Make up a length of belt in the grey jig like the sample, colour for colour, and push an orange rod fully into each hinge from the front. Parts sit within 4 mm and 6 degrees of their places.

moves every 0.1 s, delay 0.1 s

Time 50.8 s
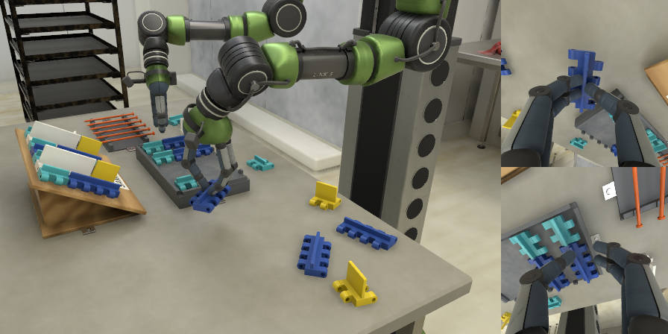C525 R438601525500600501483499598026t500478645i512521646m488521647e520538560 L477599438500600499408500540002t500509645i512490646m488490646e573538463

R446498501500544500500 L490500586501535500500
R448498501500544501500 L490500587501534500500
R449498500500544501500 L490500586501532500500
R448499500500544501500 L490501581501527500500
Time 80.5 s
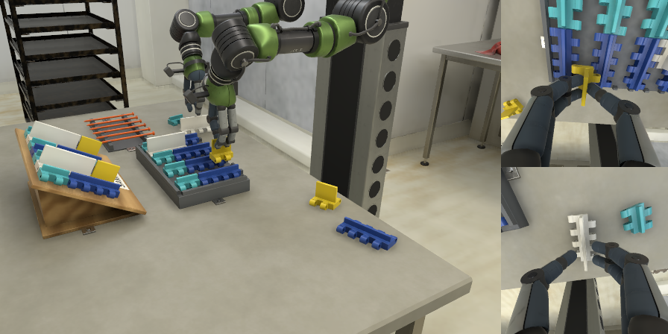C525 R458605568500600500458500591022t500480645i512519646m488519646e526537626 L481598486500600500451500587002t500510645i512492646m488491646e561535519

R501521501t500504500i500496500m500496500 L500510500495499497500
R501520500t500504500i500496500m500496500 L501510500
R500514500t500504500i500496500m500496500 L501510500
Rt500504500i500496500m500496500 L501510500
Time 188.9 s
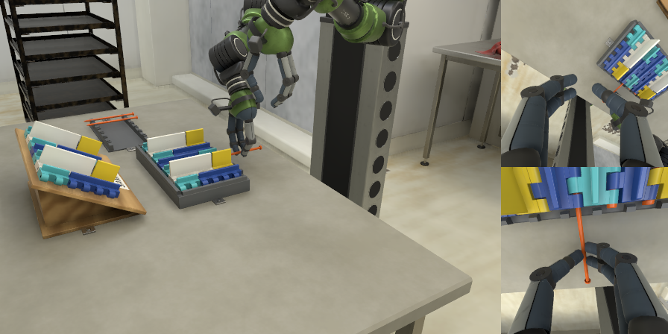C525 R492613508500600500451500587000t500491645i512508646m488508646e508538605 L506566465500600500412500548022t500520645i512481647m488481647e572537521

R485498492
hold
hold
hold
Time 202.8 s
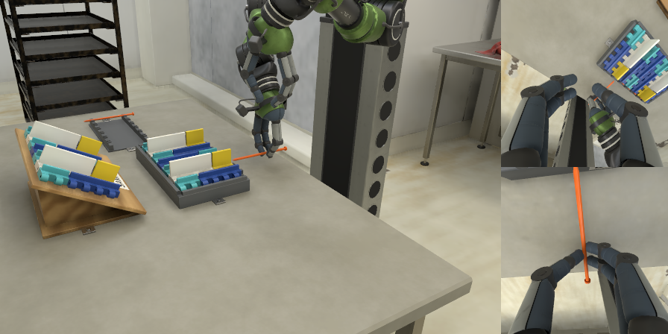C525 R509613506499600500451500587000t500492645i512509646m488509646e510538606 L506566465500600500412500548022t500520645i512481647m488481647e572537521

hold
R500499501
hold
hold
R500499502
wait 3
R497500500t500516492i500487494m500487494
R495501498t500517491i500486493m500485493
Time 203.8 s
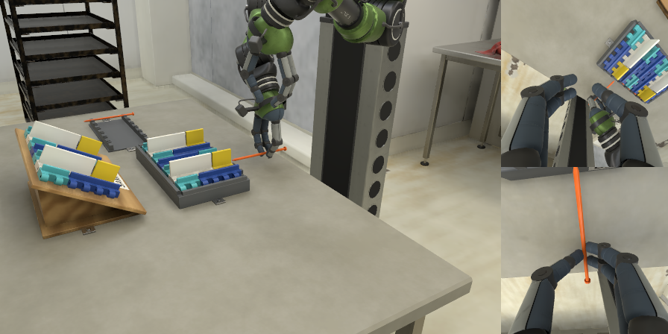C525 R509613506499600500451500587000t500491646i512509646m488509646e510538606 L506566465500600500412500548022t500520645i512481647m488481647e572537521

R493501497t500518491i500485493
R493501497
R493500497
R493499496
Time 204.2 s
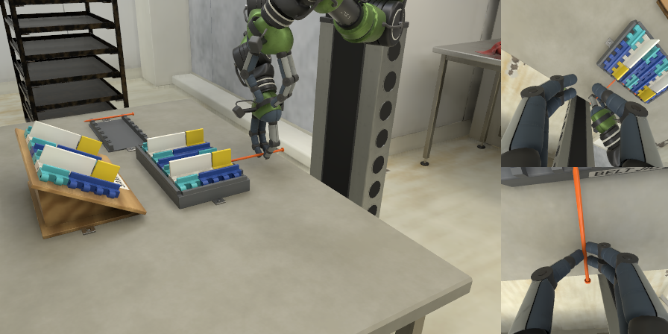C525 R506613505499600500451500587000t500492645i512509646m488509646e509537604 L506566465500600500412500548022t500520645i512481647m488481647e572537521

R492498496
R490498495
R487499494
R483499491
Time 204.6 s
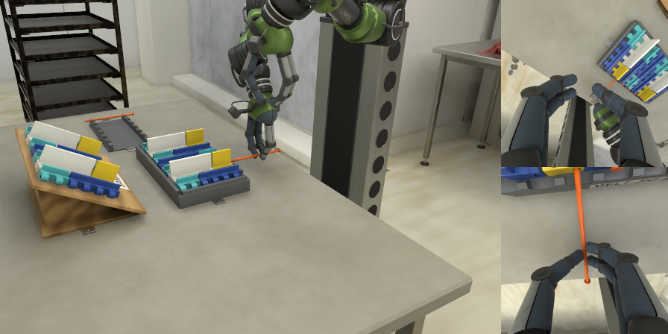C525 R504613504500600500451500587000t500492645i512509646m488509646e509537602 L506566465500600500412500548022t500520645i512481647m488481647e572537521

R480499490
R479498489
R479498489
R480498489
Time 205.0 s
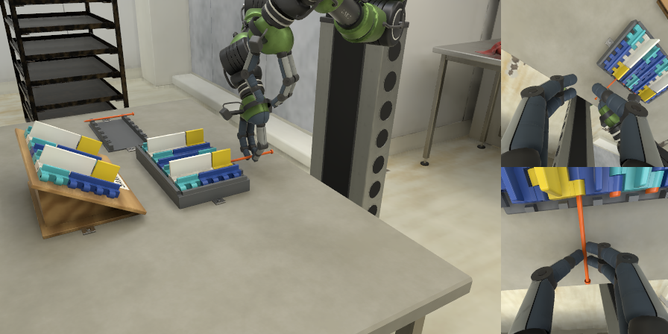C525 R499613501500600500451500587000t500492645i512509646m488509646e507536599 L506566465500600500412500548022t500520645i512481647m488481647e572537521

R482498490
R486499493
R490498495
hold
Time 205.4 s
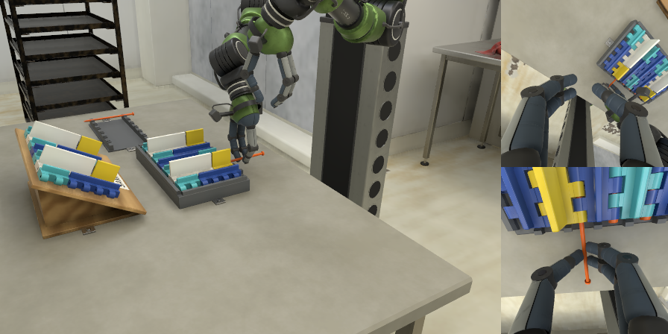C525 R493613498500600500451500587000t500492645i512509646m488509646e505535594 L506566465500600500412500548022t500520645i512481647m488481647e572537521

hold
hold
hold
R500499500t500513494i500489495m500488495
R501499501t500504498i500496498m500496498
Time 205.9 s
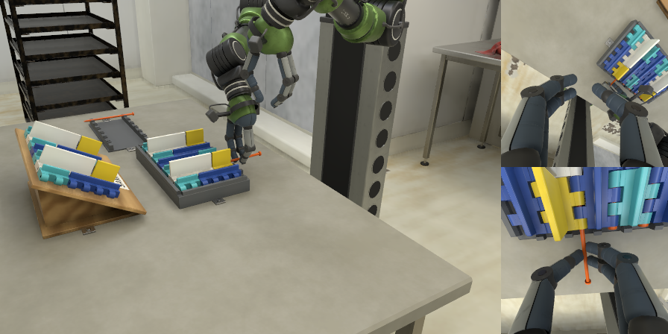C525 R492613497500600500451500587000t500492645i512509646m488509646e505535594 L506566465500600500412500548022t500520645i512481647m488481647e572537521

Rt500499500i500501500m500501500
R504499503t500498500i500502500m500502500
R513499509t500497500i500503500m500503500
R525499516t500496500i500504500m500504500
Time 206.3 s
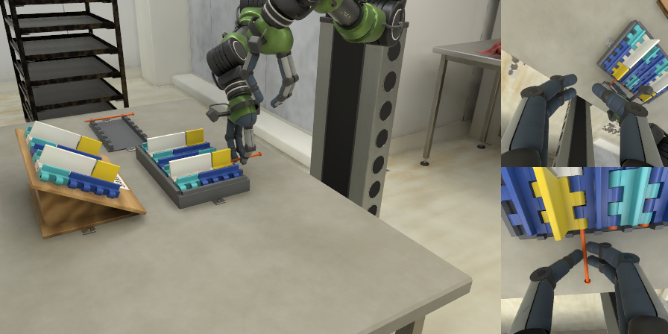C525 R493613497499600500451500587004t500490646i512511647m488511647e505535594 L506566465500600500412500548022t500520645i512481647m488481647e572537521

R537499524t500491500i500508500m500508500
R544498527
R541498520
R532499510i500502500
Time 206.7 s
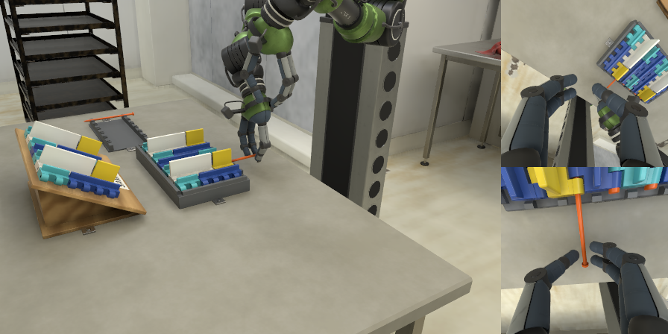C525 R503612503499600500451500587018t500482646i512517647m488517646e508537602 L506566465500600500412500548022t500520645i512481647m488481647e572537521

R520499498500500499500
R509500491
R499500488
R492499489
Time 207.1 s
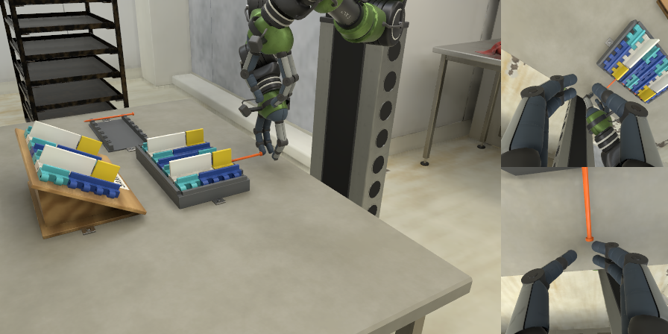C525 R511612505500600500451500587022t500480646i512519647m488519647e510537604 L506566465500600500412500548022t500520645i512481647m488481647e572537521

R486499491
R481498489
R475498486
R472497484i500499500
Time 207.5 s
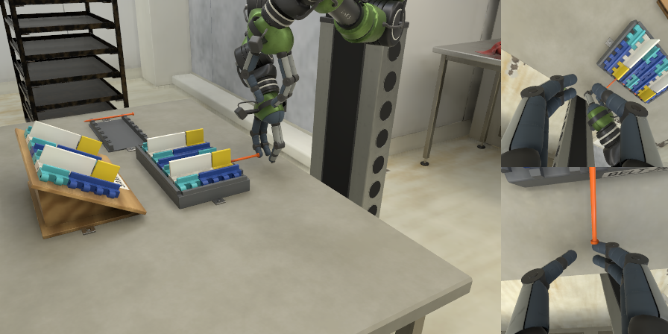C525 R508612501500600500451500587022t500480646i512520647m488519647e509537600 L506566465500600500412500548022t500520645i512481647m488481647e572537521

R470497482
R469496482
R472497483
R474497486i500498499
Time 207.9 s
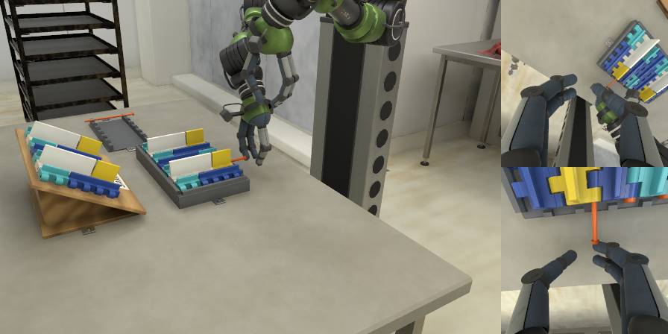C525 R498612495501600501451500587023t500480646i512520647m488519647e506535592 L506566465500600500412500548022t500520645i512481647m488481647e572537521

R478497488i500497499
R482497490
R488498493
Ri500497499
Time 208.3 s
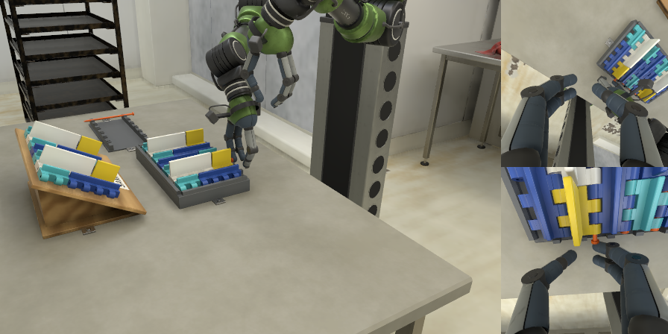C525 R492612492501600501451500587023t500480646i512520647m488519647e504534588 L506566465500600500412500548022t500520645i512481647m488481647e572537521

R496498498
hold
Ri500496499
hold
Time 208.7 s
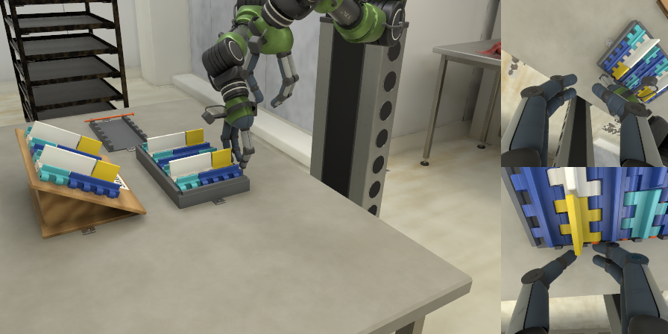C525 R491612491500600500451500587022t500480646i512520647m488519647e503533587 L506566465500600500412500548022t500520645i512481647m488481647e572537521

hold
R497498499
R496498498i500496499
hold
Ri500496499
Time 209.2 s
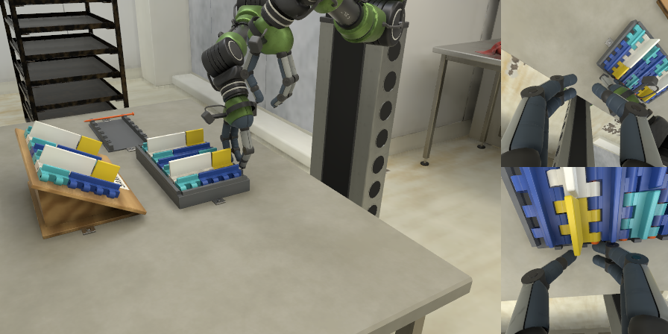C525 R491612491500600501451500587022t500480646i512520647m488519647e503533587 L506566465500600500412500548022t500520645i512481647m488481647e572537521

hold
hold
R496498497
R495498497
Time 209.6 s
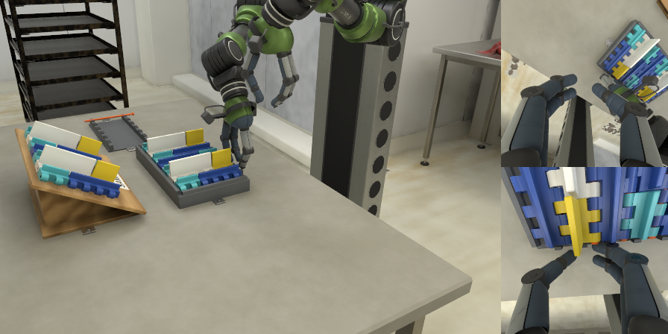C525 R491612491501600501451500587022t500480646i512519647m488519647e503533587 L506566465500600500412500548022t500520645i512481647m488481647e572537521

R495498497i500495499
R494498497
hold
hold
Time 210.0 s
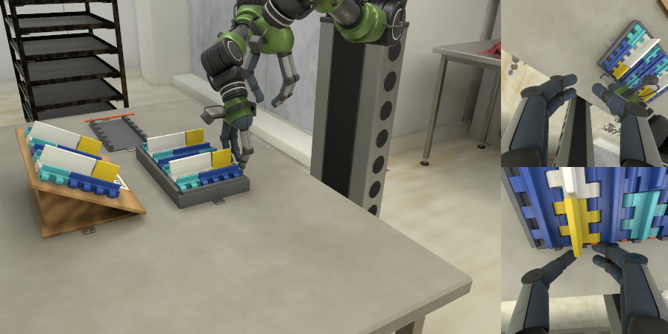C525 R490612491501600501452500588022t500480646i512519647m488519647e503533587 L506566465500600500412500548022t500520645i512481647m488481647e572537521

R495498496
hold
hold
hold
R501497500i500496498
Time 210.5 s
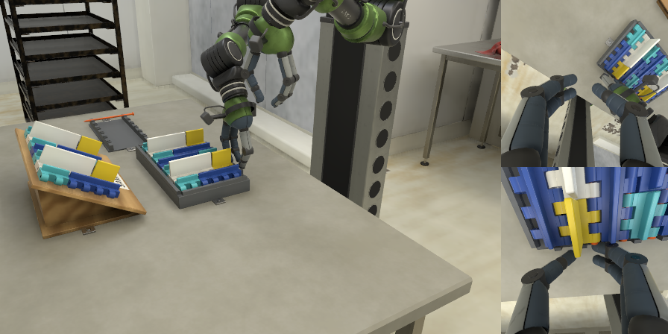C525 R490612491501600501452500588022t500480646i512519647m488519647e503533586 L506566465500600500412500548022t500520645i512481647m488481647e572537521

R506494503t500503500i500495499m500497500
R506484505t500505498m500497499
R501473508t500510496i500491497m500492497
R487463519t500515494i500489496m500488496
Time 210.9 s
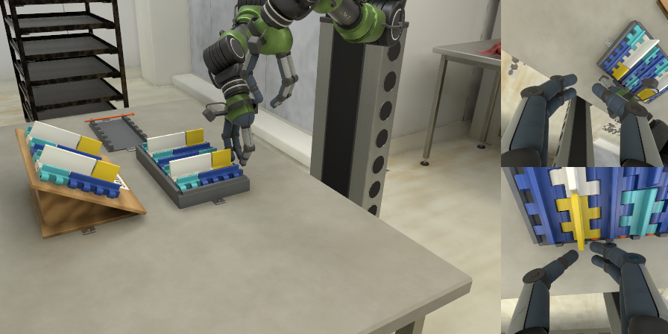C525 R491609492500600500451500587015t500483645i512515646m488517646e504533588 L506566464500600500412500548022t500520645i512481647m488481647e572537521

R472460532t500510496i500492497m500492497
R457467544t500493503i500506502m500504502
R448479552t500489505
R442490556i500508503m500507503
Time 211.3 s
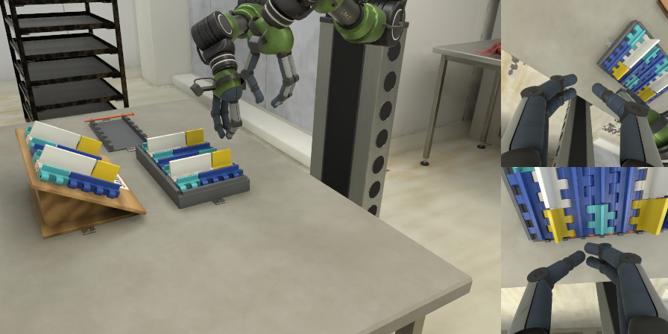C525 R482597502500600500451500587005t500489643i512511644m488511644e504536597 L506566465500600500412500548022t500520645i512481647m488481647e572537521

R441496558
R440499558
R441500558
R441500558
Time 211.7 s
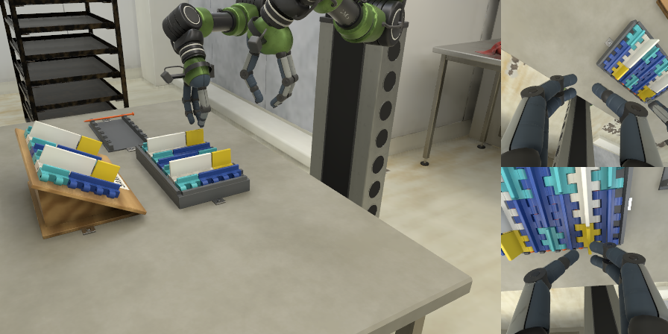C525 R463596520500600499451501587015t500483645i512516646m488516646e504537606 L506566465500600500412500548022t500520645i512481647m488481647e572537521

R441500558
R441500558
R441500558
R441500558
